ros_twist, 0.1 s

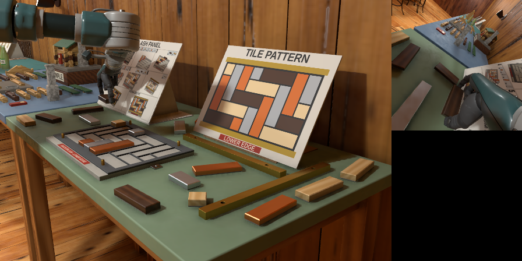R 571 -108 922, 1 1 -100, 50 87 2, 49, tips 15 2 124, 15 87 122, 6 45 63, -10 42 56, -22 42 51. Base. Camera -559 -1092 1232, 84 46 -29, 47 -88 -2

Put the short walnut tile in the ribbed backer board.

twist: {linear: {x: -0.146, y: -0.148, z: 0.072}, angular: {x: -0.02, y: 0.02, z: 0.04}}
gripper: {position: 0.034}
thumb: {thumb_x: 0.000, thumb_y: 0.000, thumb_z: 0.000}
index: {index_x: 0.000, index_y: 0.000, index_z: 0.000}
middle: {middle_x: 0.000, middle_y: 0.000, middle_z: 0.000}
ring: {ring_x: 0.004, ring_y: 0.017, ring_z: -0.008}
little: {little_x: 0.000, little_y: 0.000, little_z: 0.000}
cmd_vel: {linear: {x: 0.000, y: 0.000}, angular: {z: 0.00}}
